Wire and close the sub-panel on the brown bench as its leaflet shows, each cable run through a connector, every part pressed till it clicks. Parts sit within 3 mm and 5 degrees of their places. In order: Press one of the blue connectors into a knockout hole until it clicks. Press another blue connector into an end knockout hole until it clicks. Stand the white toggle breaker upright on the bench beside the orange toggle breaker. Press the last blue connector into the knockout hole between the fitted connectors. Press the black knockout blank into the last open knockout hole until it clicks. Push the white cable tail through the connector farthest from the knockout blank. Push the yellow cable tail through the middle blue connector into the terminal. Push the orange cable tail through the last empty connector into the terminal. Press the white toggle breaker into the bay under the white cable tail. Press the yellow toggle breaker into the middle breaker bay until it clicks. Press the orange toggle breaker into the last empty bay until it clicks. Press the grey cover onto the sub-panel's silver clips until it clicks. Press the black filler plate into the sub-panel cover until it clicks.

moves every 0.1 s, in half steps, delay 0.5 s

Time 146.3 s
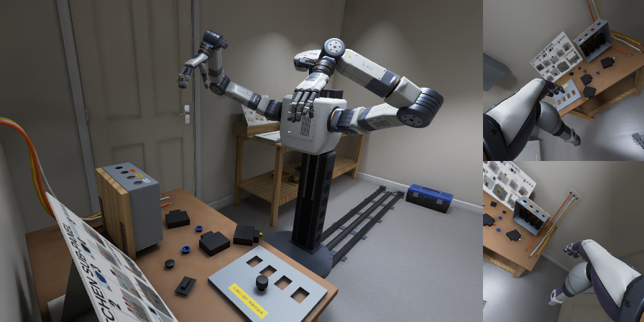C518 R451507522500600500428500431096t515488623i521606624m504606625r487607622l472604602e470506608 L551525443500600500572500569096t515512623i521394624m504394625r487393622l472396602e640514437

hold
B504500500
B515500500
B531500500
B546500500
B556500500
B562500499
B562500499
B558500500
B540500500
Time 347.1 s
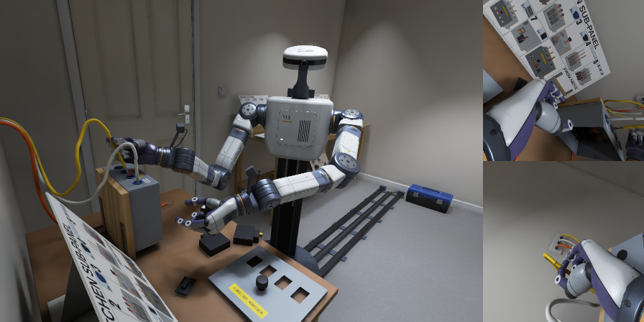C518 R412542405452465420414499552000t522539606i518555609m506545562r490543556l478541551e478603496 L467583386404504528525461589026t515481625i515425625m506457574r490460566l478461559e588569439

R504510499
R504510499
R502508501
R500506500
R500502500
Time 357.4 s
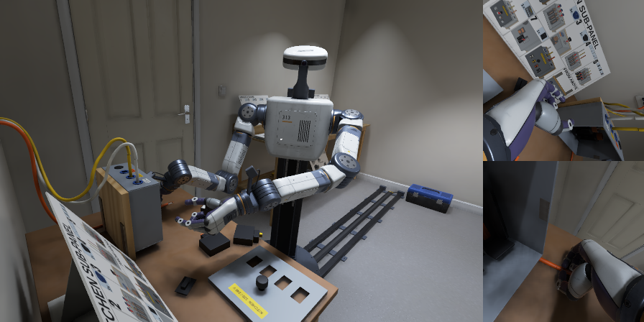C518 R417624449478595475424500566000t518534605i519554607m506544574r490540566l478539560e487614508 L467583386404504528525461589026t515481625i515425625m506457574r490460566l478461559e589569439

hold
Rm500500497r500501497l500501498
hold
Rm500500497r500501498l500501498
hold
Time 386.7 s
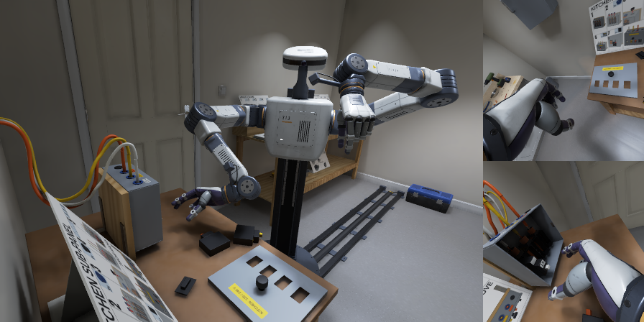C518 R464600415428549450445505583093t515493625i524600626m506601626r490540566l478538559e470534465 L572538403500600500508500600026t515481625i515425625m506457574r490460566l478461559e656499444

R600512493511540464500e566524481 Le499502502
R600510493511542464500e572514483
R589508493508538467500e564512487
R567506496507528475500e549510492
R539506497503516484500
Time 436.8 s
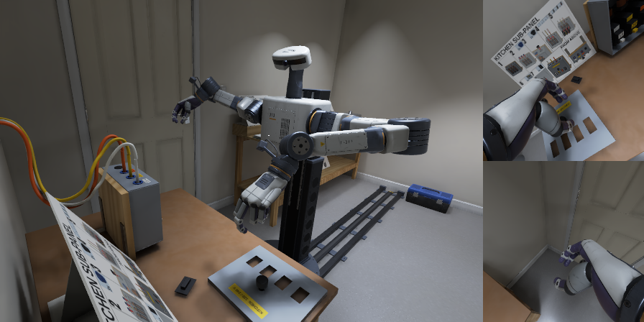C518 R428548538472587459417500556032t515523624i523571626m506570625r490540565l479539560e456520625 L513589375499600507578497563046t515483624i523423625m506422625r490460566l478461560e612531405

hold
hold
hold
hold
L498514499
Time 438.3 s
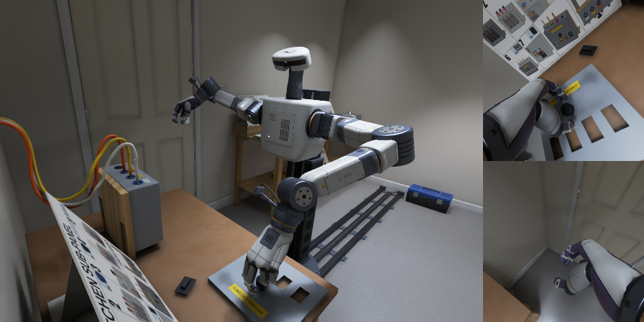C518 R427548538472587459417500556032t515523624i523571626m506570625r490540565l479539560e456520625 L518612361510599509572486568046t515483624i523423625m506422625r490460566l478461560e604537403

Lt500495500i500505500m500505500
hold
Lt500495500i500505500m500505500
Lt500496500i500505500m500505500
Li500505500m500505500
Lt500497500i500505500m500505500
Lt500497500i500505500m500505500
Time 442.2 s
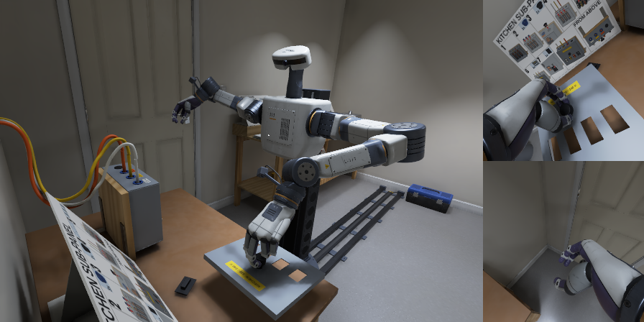C518 R427548538472587459417500556032t515523624i523571626m506570625r490540565l479539560e456520625 L514595365493600493572510569020t515472624i523437625m505437625r490457556l478459551e616534406

L433492574470500532500e449534488
L429496575470500530500e433538487
L428500576473500529500e419548490
L428502576473500529500e411546494
L430504573474500527500
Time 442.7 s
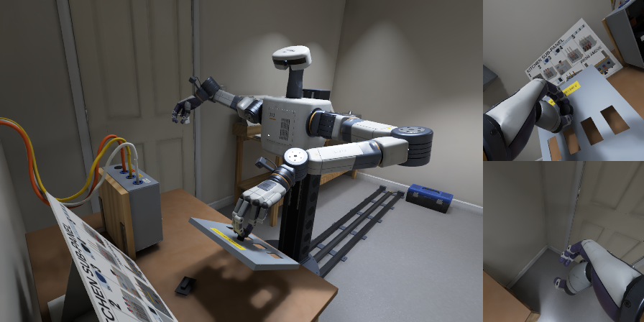C518 R428549538472587459417500556032t515523624i523571626m506570625r490540565l479539560e456520625 L503586377466588467564547561020t515472624i523437625m505437625r490457556l478459551e616539405

L427504574474500525500
L429506575477500524500e399550515
L428506576477500524500e396546523
L426506576477500522500e398548532
L428506572479500522500e403548540
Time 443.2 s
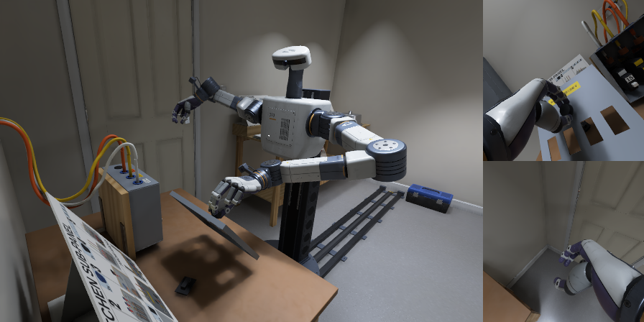C518 R427548538472587459417500556032t515523624i523571626m506570625r490540565l479539560e456520625 L484585396446566448548575546020t515472624i523437625m505437625r490457556l478459551e595550404

L429508575479500522500e402546548
L429508575479500522500e406544556
L430508573480500520500e410540562
L429506568481502519500e415532565
L435500545e435518551
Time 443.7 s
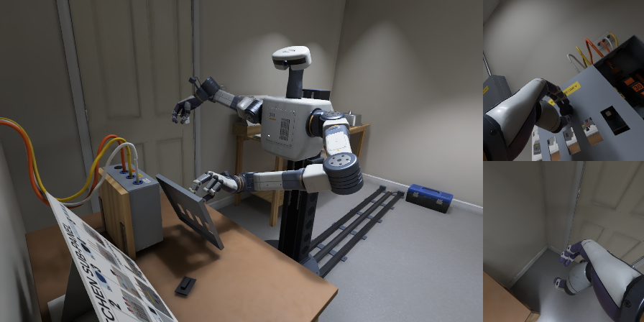C518 R427549538472587459417500556032t515523624i523571626m506570625r490540565l479539560e456520624 L465586414435543437531590530020t515472624i523437625m505437625r490457556l478459551e569563410

L443492518t501471489e456506535
L463490497503500499500e475496517
L480492491503500497500
L494494494
hold
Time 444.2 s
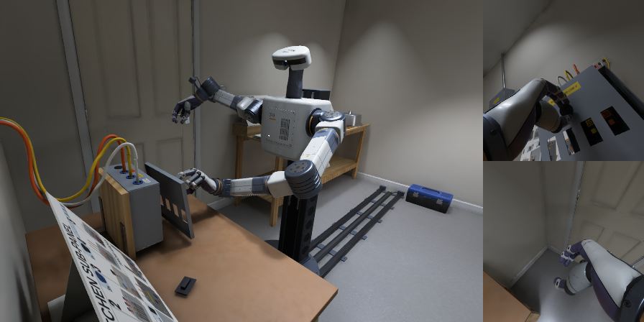C518 R427548538472587459417500556032t515523624i523571626m506570625r490540565l479539560e456520624 L447587432429519432514598513020t515472624i523437625m505437625r490457556l478459551e547572425

hold
hold
Lt504471489m501516492
hold
hold
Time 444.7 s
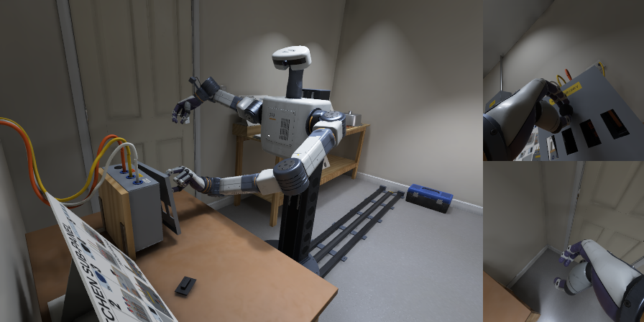C518 R427549538472587459417500556032t515523624i523571626m506570625r490540565l479539560e456520625 L439586431429521432515598514020t513472624i523438625m505437625r490457556l478459551e544571427

L500496500
hold
Lt506470489m498515493
hold
hold
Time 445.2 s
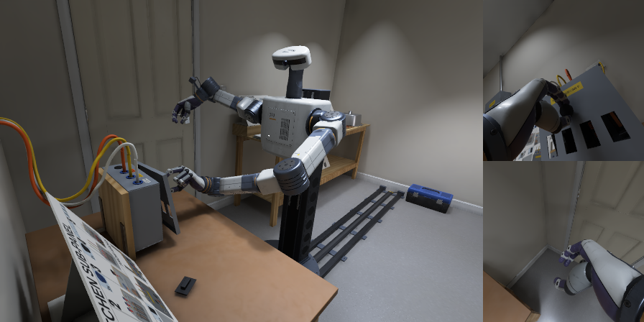C518 R427549538472587459417500556032t515523624i523571626m506570625r490540565l479539560e456520625 L439586431429521432515598515020t513473624i523438625m507437625r490457556l478459551e544571427

L500498500499500502500
L500498500501498504500
L499500502502498507500
L499498502503498510500
L500498500503498510500
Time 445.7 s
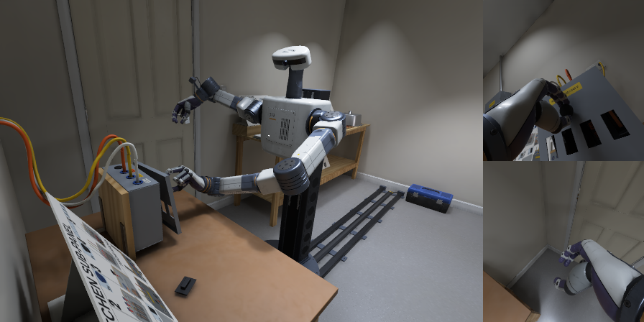C518 R427549538472587459417500556032t515523624i523571626m506570625r490540565l479539560e456520625 L439586431429521432515598515020t514473624i523438625m506437625r490457556l478459551e544571427

L500498500503498510500
L498498499503498510500
L497498501503498510500
L499498502502498507500
L500498500501498504500t505469489m500515493
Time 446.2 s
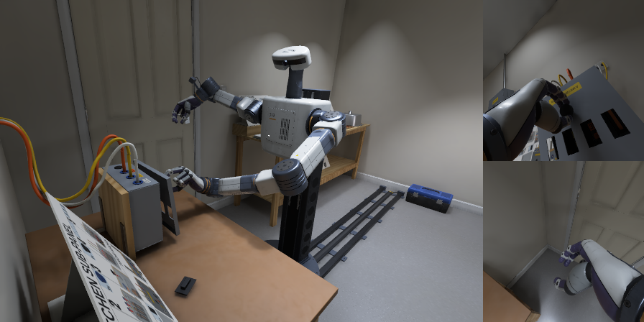C518 R427549538472587459417500556032t515523624i523571626m506570625r490540565l479539560e456520625 L439586431429518432509598517020t514473624i523438625m506437625r490457556l478459551e543573429

hold
L500498500499500502500
L501498503
hold
hold
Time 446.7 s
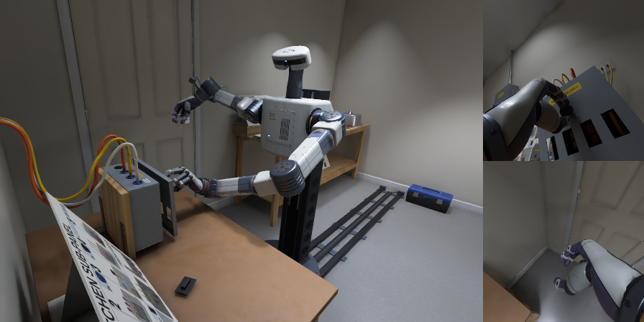C518 R427549538472587459417500556032t515523624i523571626m506570625r490540565l479539560e456520625 L439586431429516431503598519020t514473624i523438625m506437625r490457556l478459551e542575431

hold
L500498500498502499500
L503498499497502497500
L503498499495502496500
L502498501493504495500
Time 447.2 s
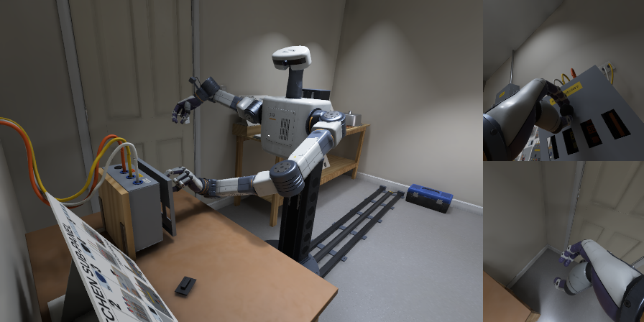C518 R427549538472587459417500556032t515523624i523571626m506570625r490540565l479539560e456520625 L439586431429515431503598519021t514473624i523438625m507437625r490457556l478459551e542575432

Lt506469489m498516492
hold
hold
L498496495500500500500
L493496491501498498500
L488496487
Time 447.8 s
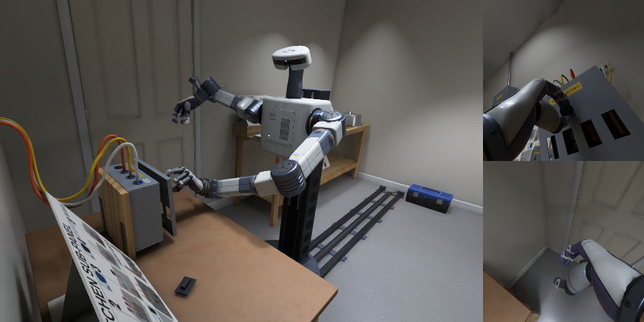C518 R427549538472587459417500556032t515523624i523571626m506570625r490540565l479539560e456520625 L439586431428515432506599516021t514473624i523438625m507437625r490457556l478459551e543574430

L485496488501500498500
L486496486t502468488m500514493e491490501
L488498487
L491504490
L494508494t502469489
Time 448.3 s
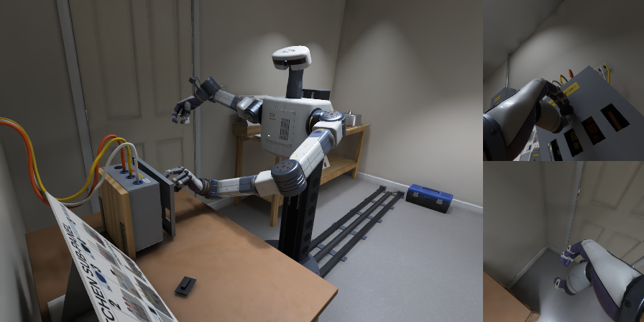C518 R427549538472587459417500556032t515523624i523571626m506570625r490540565l479539560e456520625 L438586430429516432507598516020t517473624i523438625m505438625r490457556l478459551e542573430

L491512490496500505500
L488514487493498508500
L488512485491498507500
L486510485494500506500
L486510485497500503500
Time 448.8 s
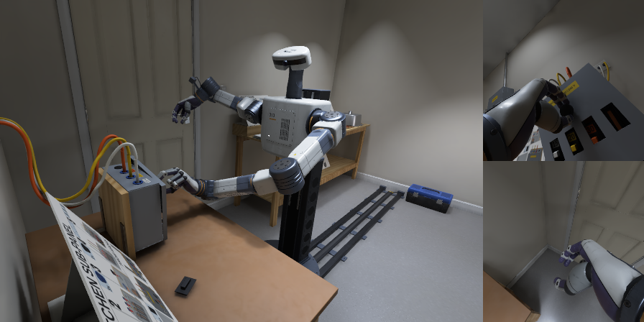C518 R428548538472587459417500556032t515523624i523571626m506570625r490540565l479539560e456520625 L435586427429517432508598516020t517474624i523438625m505438625r490457556l478459551e541572431

hold
hold
hold
L490504486501498496500
L493502489502498494500
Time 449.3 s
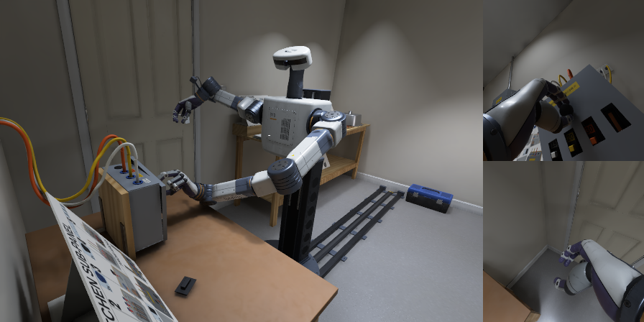C518 R428548538471586459417500556032t515523624i523571626m506570625r490540565l479539560e456520625 L435586427427508432501599511020t516473624i523438625m505438625r490457556l478459551e539575434

L498500495504500495500
L504498499504500495500
L509496505
L513494511501498496500
L516492516
L516494516503500499500e507494492
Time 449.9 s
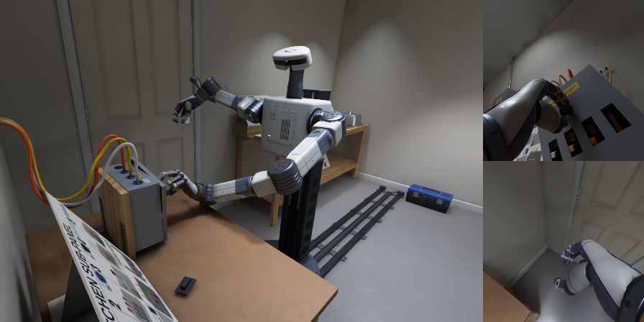C518 R428548538472586459417500556032t515523624i523571626m506570625r490540565l479539560e456520625 L435586427428510431502599511020t516473624i523438625m505438625r490457556l478459551e540574433

L512496513e505494493
L510496508
L505498504500500500500
hold
hold
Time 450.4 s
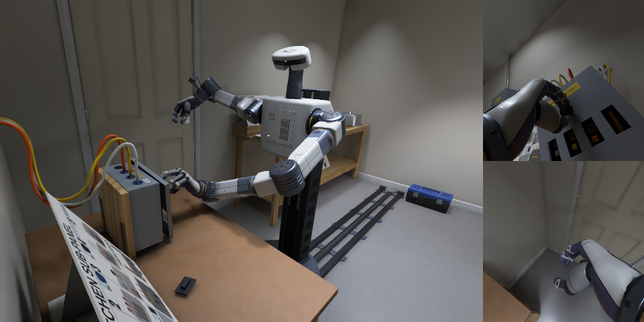C518 R427548538472587459417500556032t515523624i523571626m506570625r490540565l479539560e456520625 L437586429429514431506599514020t516473624i523438625m505438625r490457556l478459551e542574430

L502498501498500499500
L502498501496502499500
L502498501492504497500
L500498500491504497500
L500498500491504497500
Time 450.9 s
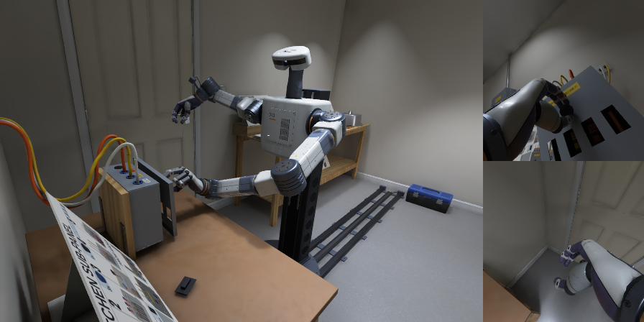C518 R427548538472587459417500556032t515523624i523571626m506570625r490540565l479539560e456520625 L439586431429515432506599515020t516473624i523438625m505438625r490457556l478459551e543573430

L500498500492504497500
L502498501494504498500
L502498501494504498500
hold
L500498500
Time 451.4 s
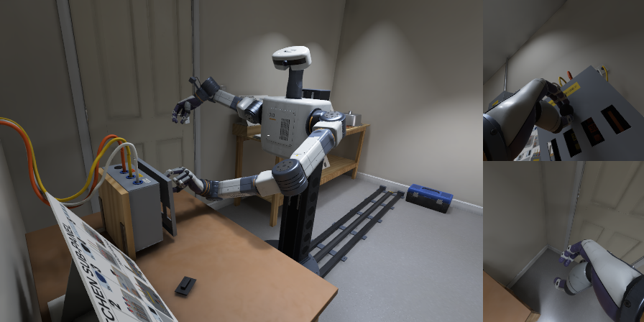C518 R427549538472587459417500556032t515523624i523571626m506570625r490540565l479539560e456520625 L439586431427514433510599510020t516473624i523438625m505438625r490457556l478459551e543572428

hold
hold
hold
L497498497500498500500
L493496491503498499500
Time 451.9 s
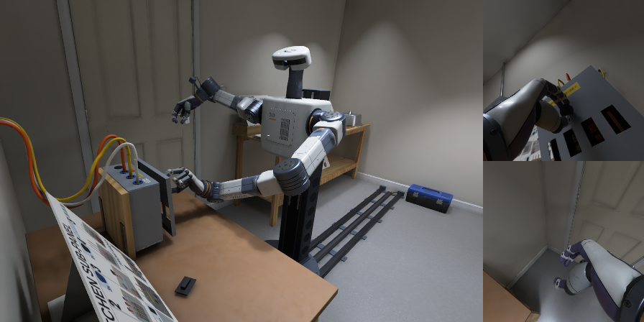C518 R427549538472587459417500556032t515523624i523571626m506570625r490540565l479539560e456520625 L439586431426512434511599506020t516473624i523438625m505438625r490457556l478459551e544571427

L488496487
L486496485501498498500
L486498486
L487498489
L490504492
L493508495e494498506
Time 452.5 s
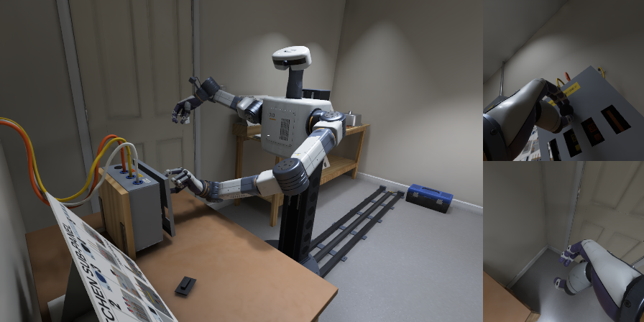C518 R427549538472587459417500556032t515523624i523571626m506570625r490540565l479539560e456520625 L438586430426514434512599507020t516473624i523438625m505438625r490457556l478459551e544571428

L496510494496500505500
L494506494490500509500
L494506494490500509500
L495502496493502508500
hold
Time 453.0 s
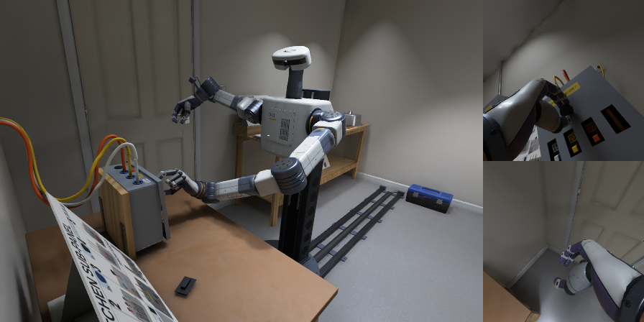C518 R427548538472587459417500556032t515523624i523571626m506570625r490540565l479539560e456520625 L434587426427515433513599508020t516473624i523438625m505438625r490457556l478459551e542571429

hold
hold
L497500497
L494500494
L489500490
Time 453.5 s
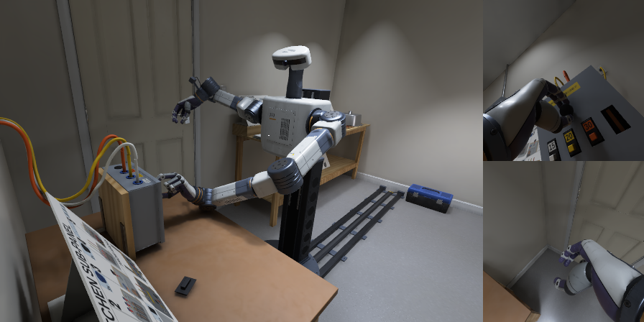C518 R428549538472587459417500556032t515523624i523571626m506570625r490540565l479539560e456520625 L433588425426506433507600502020t516473624i523438625m505438625r490457556l478459551e540573432

L484498484
L480498480
L477498475500498500500
L475500474
L475500474
L477502475
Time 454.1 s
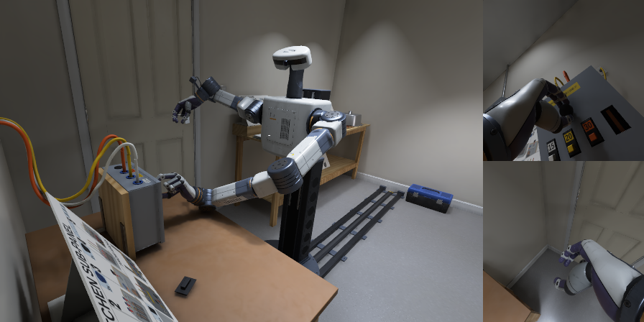C518 R428548538472586459417500556032t515523624i523571626m506570625r490540565l479539560e456520625 L432587425426506433507600502020t516473624i523438625m505439624r490457556l478459551e540573433

hold
hold
L488504485t501483495i499506498m501506498
L496504492t500499500i500500501m500501500
L501504498t500502500i500498500m500498500
L505504504t500504500i500496500m499496500
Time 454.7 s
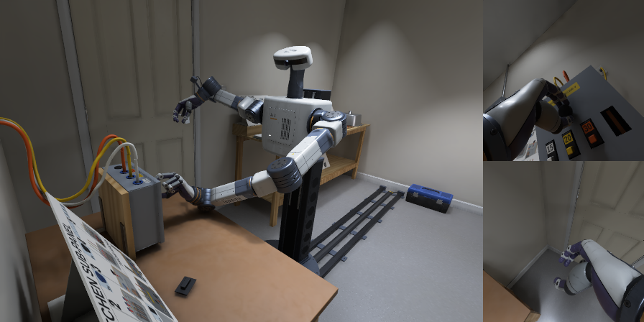C518 R429548538471586458417500556032t515523624i523571626m506570625r490540565l479539560e456520625 L432587424426506433506600502020t516475624i523440624m505440622r490457556l478459551e539573434

L518502515t499507499i500489499m500489501r500501502l500501501e508496490
L530500528t499505500i500487500m501487502r501503503l501503503e514494484
L537498532t499502500i501491501m502491502r500502506l501502505e517496483
L534498531t499499500r500501504l501501503
L520500520l500500502
Lr500500502l500499503
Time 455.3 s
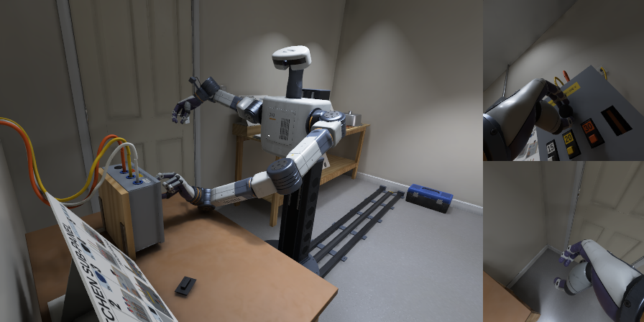C518 R427549538472587459417500556032t515523624i523571626m506570625r490540565l479539560e456520625 L432587425426506433506600502028t516479624i523436625m504437623r490457556l478459551e540573432

L502500501t500499500
Lr500500502l500499503
Lr500500502
L500480500r500500502l501500501
L498442499r500500502
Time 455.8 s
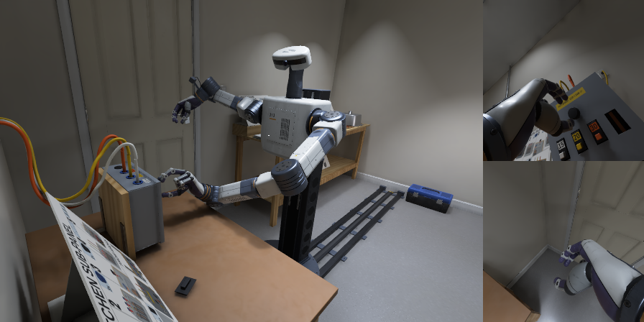C518 R428548538472587459417500556032t515523624i523571626m506570625r490540565l479539560e456520625 L440587431426506433507600502041t515482624i524425625m506426625r490460561l478461555e543573429

L498432499l501501500
L500458500
hold
hold
hold
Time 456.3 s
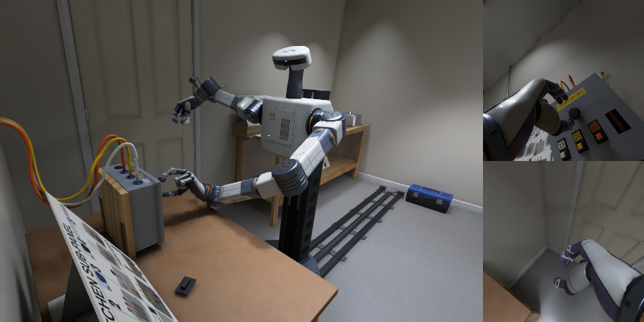C518 R428548538472587459417500556032t515523624i523571626m506570625r490540565l479539560e456520625 L440586431426506433507600502041t515481624i524425625m506426625r490460565l478460559e544573429

hold
B500500499
B500500490
B500500472
B500500453
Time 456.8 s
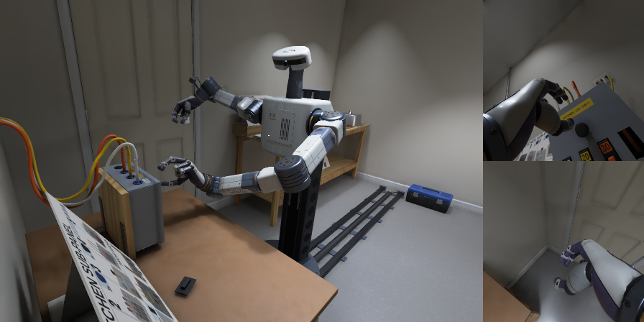C518 R427549538472587459417500556032t515523624i523571626m506570625r490540565l479539560e456520625 L440577431426506433507600502041t515481624i524425625m506426625r490460566l479461559e544568426

B500500442
B500500439
B500500447
B500500462
B500500481
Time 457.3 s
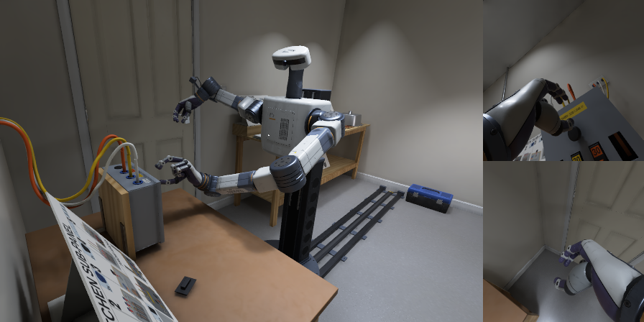C518 R428548547469587461421500562032t515523624i523571626m506570625r490540565l479539560e462520632 L433577440422506438507600501041t515481624i524425625m506426625r490460566l479461559e536569428

hold
hold
hold
hold
hold
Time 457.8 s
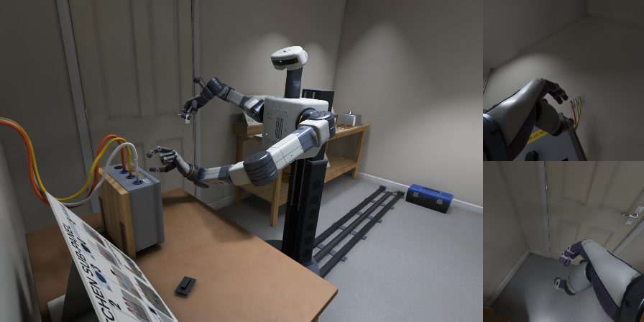C518 R430548571463586466432500574032t515523624i523571626m506570625r490540565l479539560e478520649 L418577464413506451507600500041t515481624i524425625m506426625r490460566l479461559e519569435

L519502483501504490500t500495500i500505500m500504500
L539504461504508478500
L563506435503512467500i500505500m500504500e579458403
L577508426506518460500m500501500e599440395
L582510419505520455500t501489498i499506499m500505499r500500498l500500499e618430395
